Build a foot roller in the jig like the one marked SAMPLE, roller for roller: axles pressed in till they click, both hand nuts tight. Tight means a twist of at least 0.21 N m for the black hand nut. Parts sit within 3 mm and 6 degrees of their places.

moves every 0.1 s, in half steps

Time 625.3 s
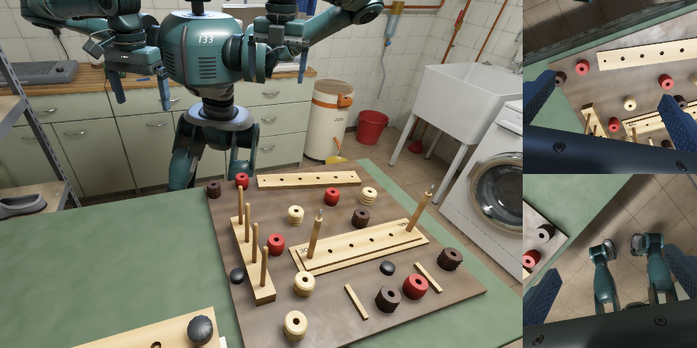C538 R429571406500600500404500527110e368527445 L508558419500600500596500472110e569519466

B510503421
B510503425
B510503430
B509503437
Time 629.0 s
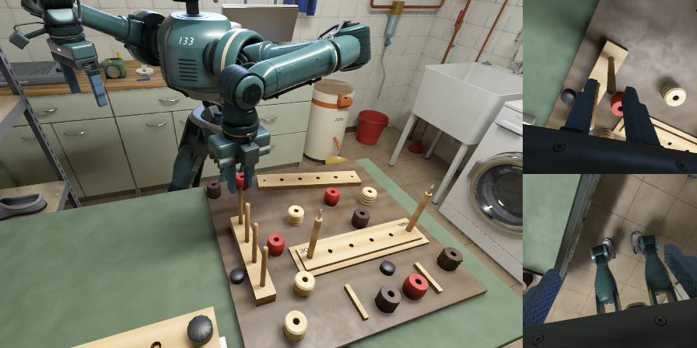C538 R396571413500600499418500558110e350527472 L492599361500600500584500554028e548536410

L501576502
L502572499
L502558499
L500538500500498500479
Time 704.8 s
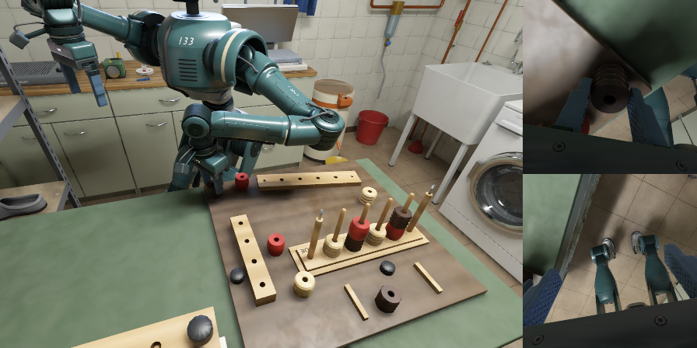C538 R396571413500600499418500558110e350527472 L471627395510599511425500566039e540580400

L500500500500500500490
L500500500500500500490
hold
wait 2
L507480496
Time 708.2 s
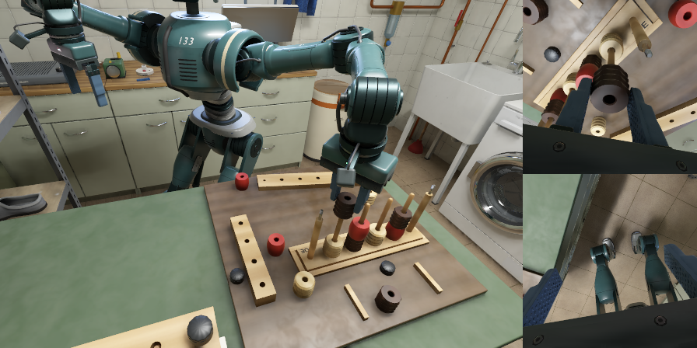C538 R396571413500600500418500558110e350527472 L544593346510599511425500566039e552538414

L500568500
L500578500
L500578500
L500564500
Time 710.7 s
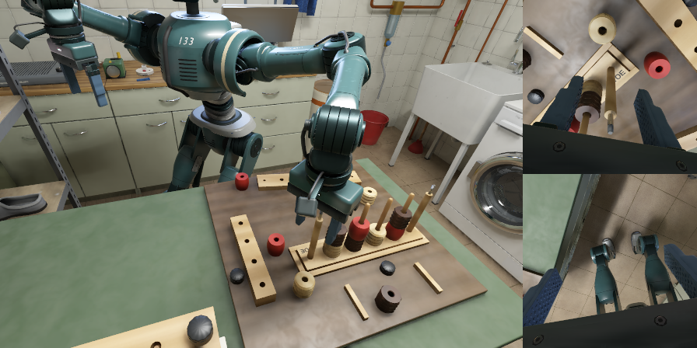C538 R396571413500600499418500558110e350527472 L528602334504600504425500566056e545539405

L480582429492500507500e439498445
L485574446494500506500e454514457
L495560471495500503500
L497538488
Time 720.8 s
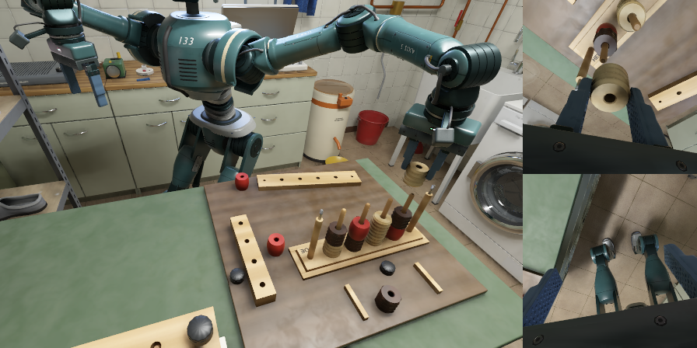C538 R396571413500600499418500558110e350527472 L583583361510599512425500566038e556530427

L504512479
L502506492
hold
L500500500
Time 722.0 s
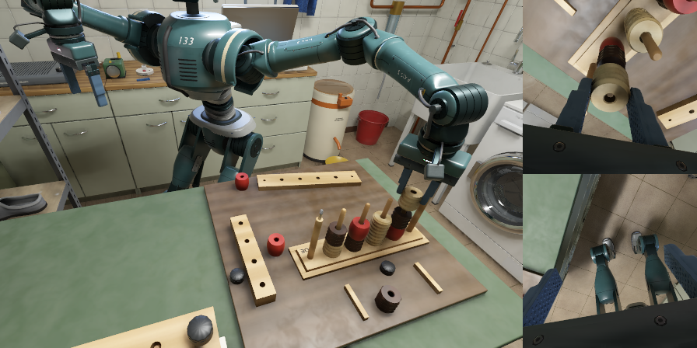C538 R396571413500600500418500558110e350527472 L584598359510599511425500567038e557535425

L500536500
L500520500
hold
hold
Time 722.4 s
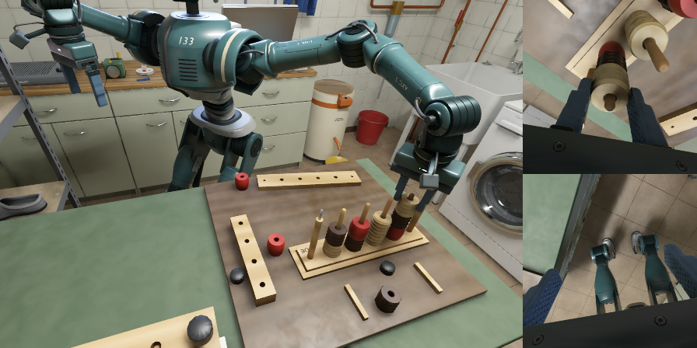C538 R396571413500600499418500558110e350527472 L584602359510599511425500566038e557536425

L500500500500500500510
L500494500500500500507
L500476500
L497454502
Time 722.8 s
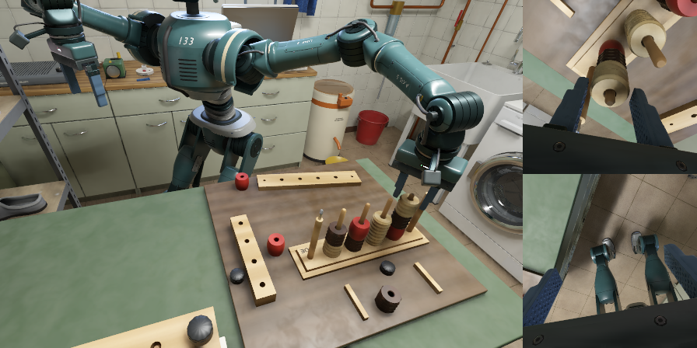C538 R396571413500600500418500558110e350527472 L584599359510599511425500567045e557536425

L480440509502500499500
L461440520503500498511
L434472533505500497500e501466538
L412506544506500494500
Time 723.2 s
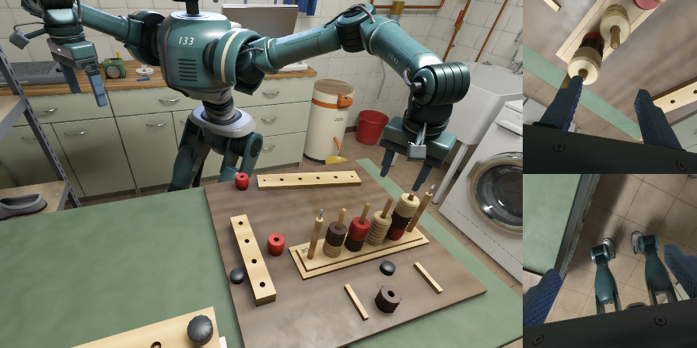C538 R396571413500600500418500558110e350527472 L574590364512598513425500567056e557529430

L400528551506500494500
L398534552507500496500
L400534551505500497500
L399534549507500496500
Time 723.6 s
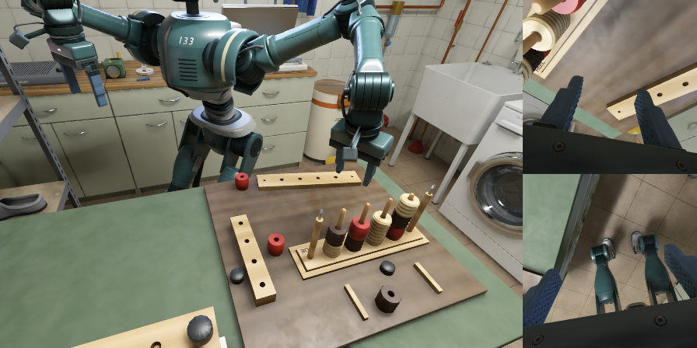C538 R396571413500600500418500558110e350527472 L553597374516597517426501567056e556523436

L399534549507500496500
L399534549507500496500
L400534551505500497500
L402532550505498497500e497512474
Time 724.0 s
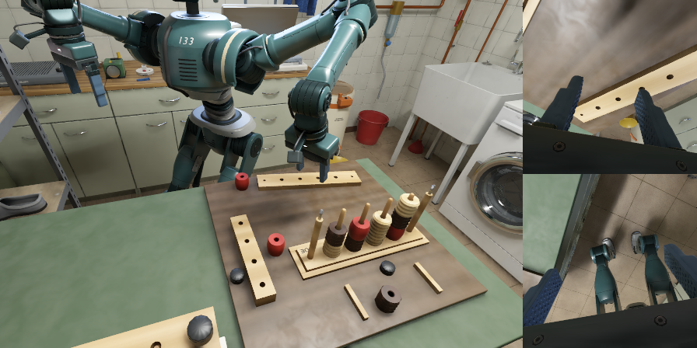C538 R396571413500600500418500558110e350527472 L532604385520596521426501567056e555521435

L402532550507498496500
L401534548507500496500
L401534548507500496500
L401532548507500496500
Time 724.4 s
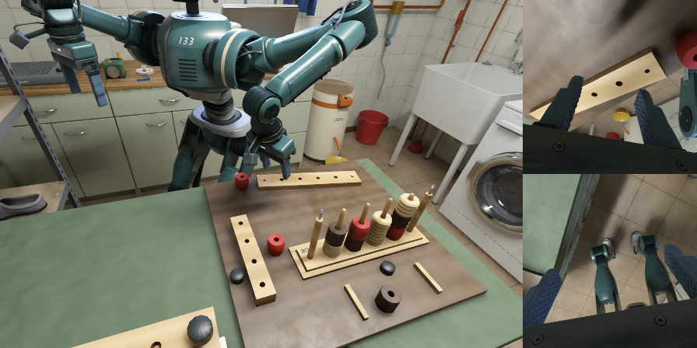C538 R396571413500600499418500558110e350527472 L511610395523594525426501567056e553527425

L403532549507500496500
L410530545505500497500
L426524536503500498500
L446518526503500498500e488680456
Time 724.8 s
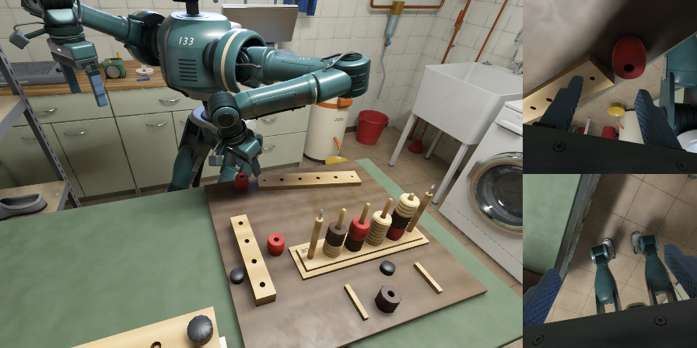C538 R396571413500600499418500558110e350527472 L494616403526592528426500567056e551550409

L472510511e489630481
L486504504500500500500
L498500501
hold
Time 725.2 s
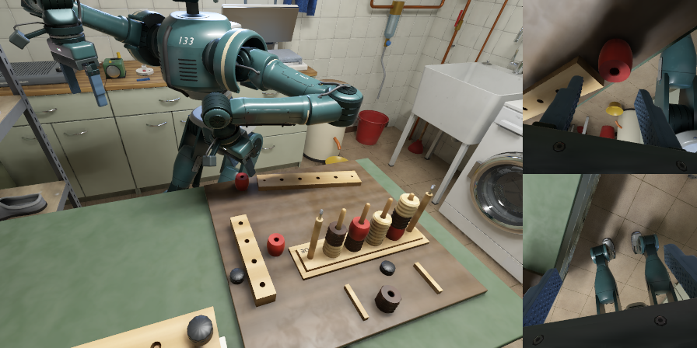C538 R396571413500600499418500558110e350527472 L491617404526592529425500567056e550567407

hold
L497518499
L495536499499500503500
L495546499
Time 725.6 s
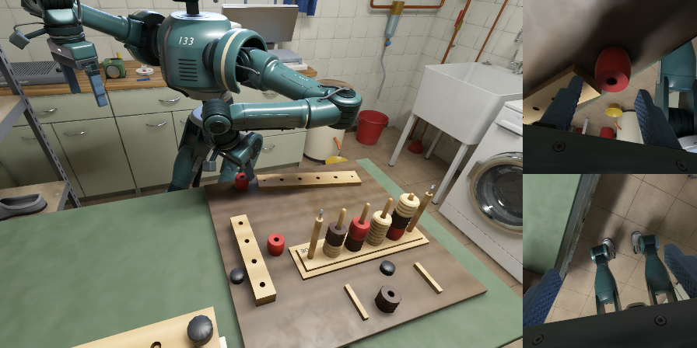C538 R396571413500600500418500558110e350527472 L491621404525592529426500567056e550569407

L497542499500500500460
L497528499500500500460
L500512500500500500460
L500502500498500501460
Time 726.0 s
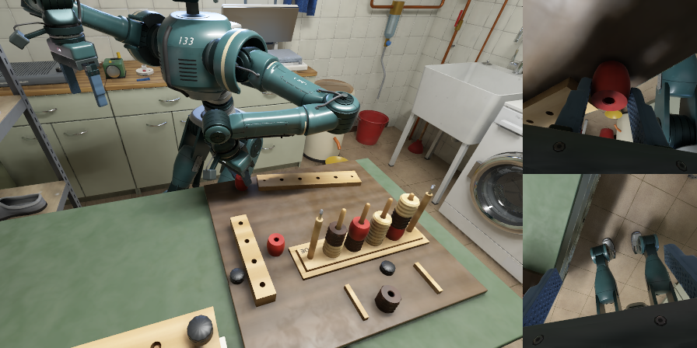C538 R396571413500600500418500558110e350527472 L490626404525592529425500567039e549572407

L500500500500500500490
L500500500500500500490
L500500500500500500490
hold
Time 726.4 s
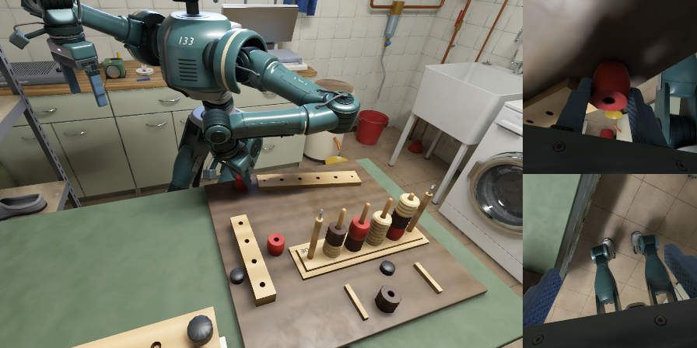C538 R396571413500600500418500558110e350527472 L490626404525592529426500567038e549572407

hold
hold
L504482495
L513464486
L531454466
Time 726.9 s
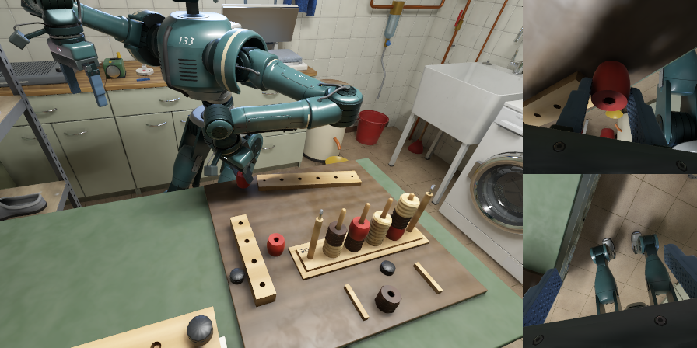C538 R396571413500600500418500558110e350527472 L492622402525593528426500567038e550567407

L548452447e510350517
L559450434e504358528
L561448430
L563448429
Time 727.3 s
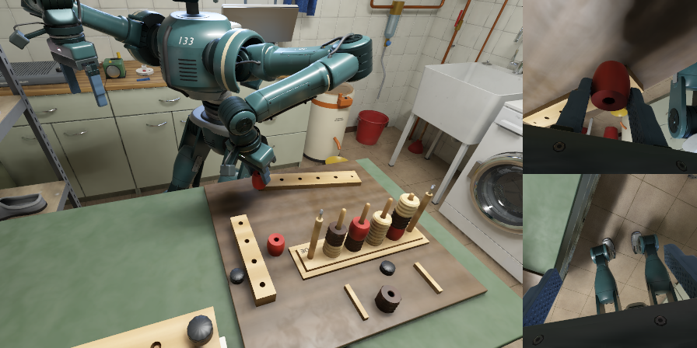C538 R396571413500600500418500558110e350527472 L505611389525593529425500567038e551541412

L564450431
L564450431
L564450431
L564450431e488470503
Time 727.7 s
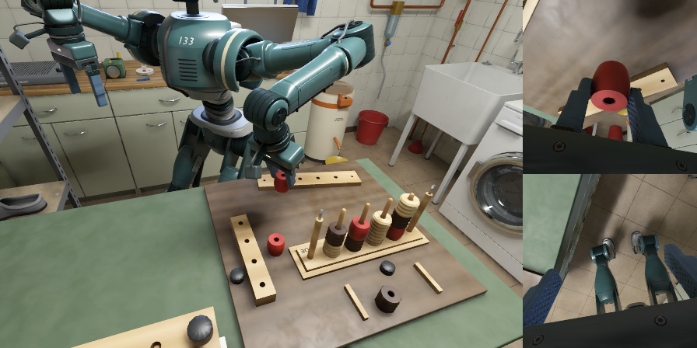C538 R396571413500600499418500558110e350527472 L518601374525592529425499567038e552535415

L564450431500500500500e477456497
L563450429e471458489
L562450427e467464482
L563450429e464470477
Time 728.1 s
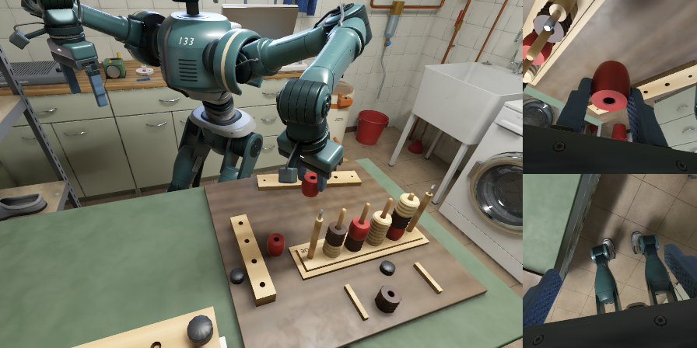C538 R396571413500600499418500558110e350528472 L531590359524592529425499566038e546527413

L561450430e464482470
L555460436
L547472445
L533496465
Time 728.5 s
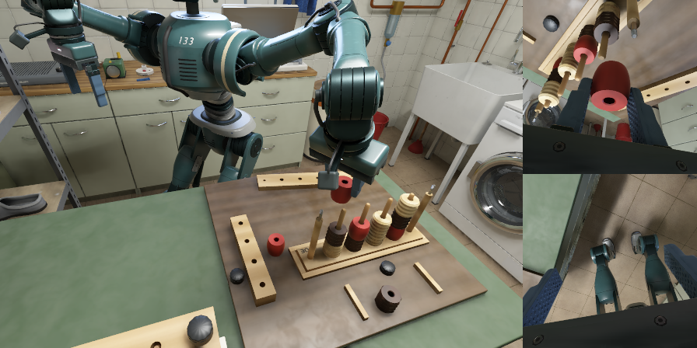C538 R396571413500600499418500558110e350527472 L542582347525592529425499566038e539525407

L516518484
L506522494
hold
hold
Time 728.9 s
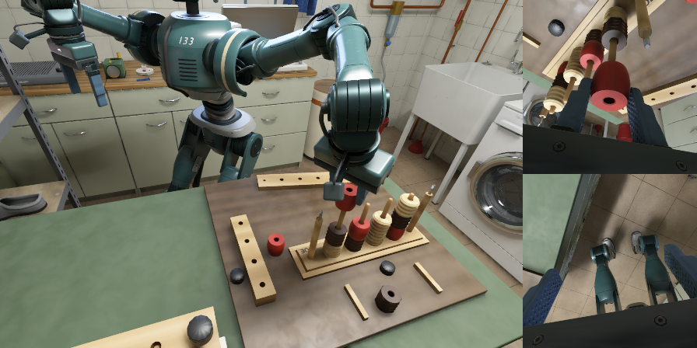C538 R396571413500600500418500558110e350527472 L544585346525592529425500567038e538527405

hold
L503510501
L505520501
L505530501
L503534501
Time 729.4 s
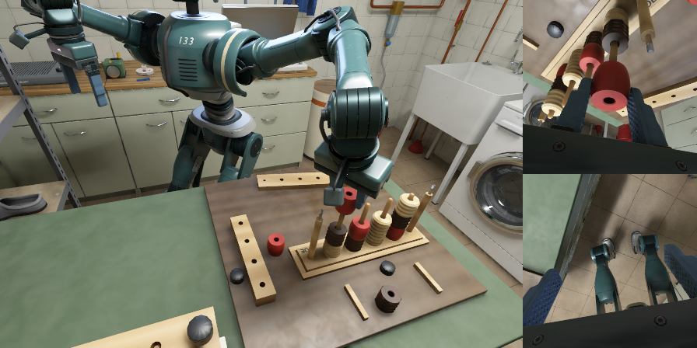C538 R396571413500600500418500558110e350527472 L544589346525592529425499566038e539528405

L500548500
L500558500
L500554500
L499536498
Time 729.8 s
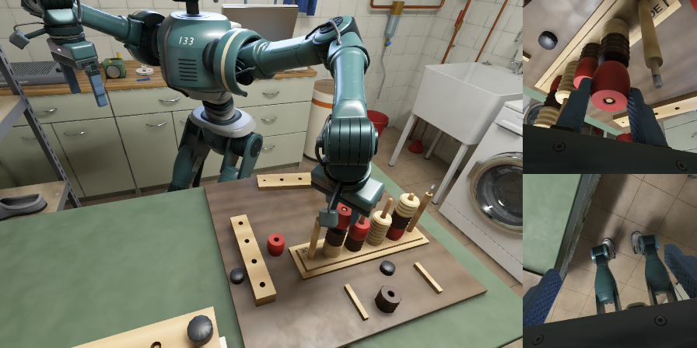C538 R396571413500600500418500558110e350527472 L545600346525592529425499566038e540532403

L499518498
hold
L500500500
hold
L500500500500500500510
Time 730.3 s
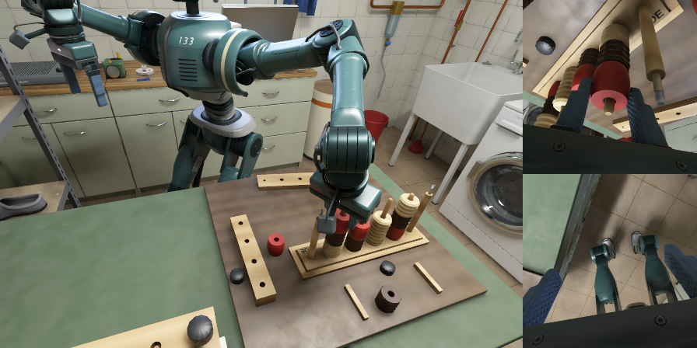C538 R396571413500600500418500558110e350527472 L545602346525592529425500567038e540533403

L500500500500500500507
L500494500
L500478500
L497458499
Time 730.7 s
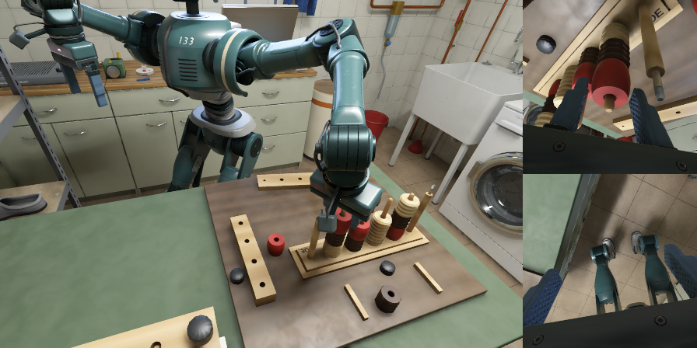C538 R396571413500600500418500558110e350527472 L545600346525592529425500567045e540533403

L485438495497502502500
L472430488496504505511
L461446481494506506500
L458476478492508507500
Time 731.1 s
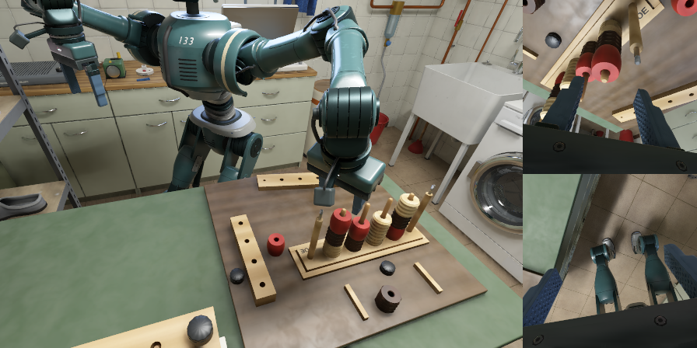C538 R396571413500600499418500558110e350527472 L540588344523594525427500568056e537527404

L456496479492508507500
L454508480491508508500
L444530491488510511500
L436554502486514515500
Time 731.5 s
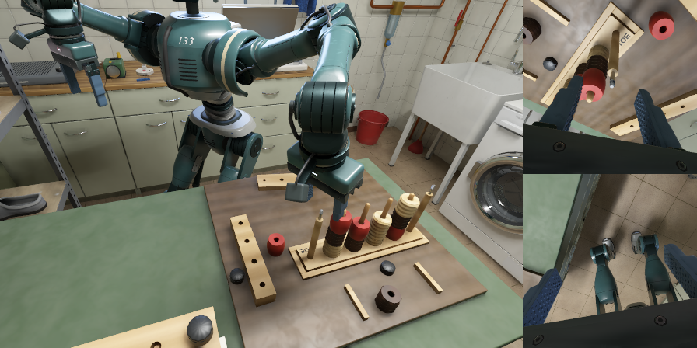C538 R396571413500600500418500558110e350527472 L529590340519597517432500573056e536527403

L442574515485516518500
L450586526486516520500
L456588532486514520500
L458582531488514519500
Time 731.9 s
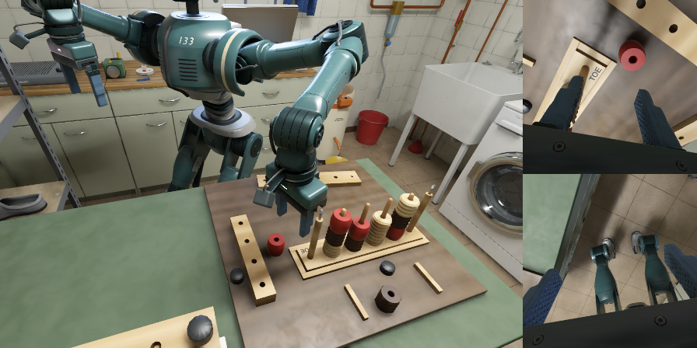C538 R396571413500600500418500558110e350527472 L519606345508600506440500580056e546535408

L466564524490510515500
L478542517493506508500
L489520509498504504500
hold
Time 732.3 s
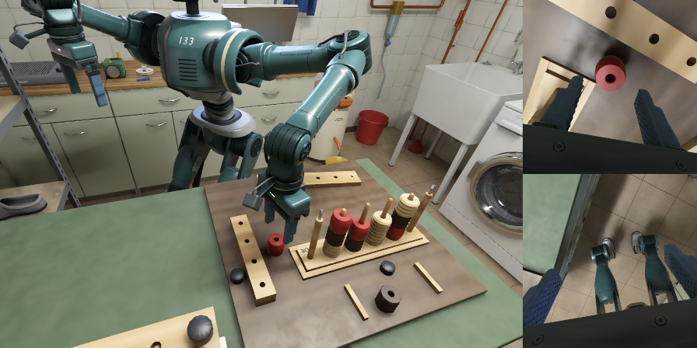C538 R396571413500600500418500558110e350527472 L513616349501600500445500584056e550539410

hold
hold
hold
hold
L500520500
